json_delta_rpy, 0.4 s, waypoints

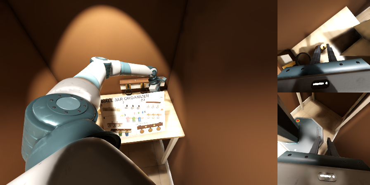R 188 -175 702, 18 56 -81, 98 -17 10, 30. L 650 420 923, 17 -33 -93, -90 -44 0, 25. Base. Head 48 46. Camera 106 62 1651, 46 52 -72, 75 -66 0

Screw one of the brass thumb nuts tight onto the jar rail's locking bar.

{"right": {"position": {"x": 0.2, "y": 0.0, "z": -0.1}}, "left": {"position": {"x": 6.0, "y": 54.1, "z": 57.6}, "rotation": {"roll": -0.4, "pitch": 0.0, "yaw": 32.6}, "grip": 0.17}, "base": {"forward": 0.0, "left": -0.1, "turn_left": 0.0}}
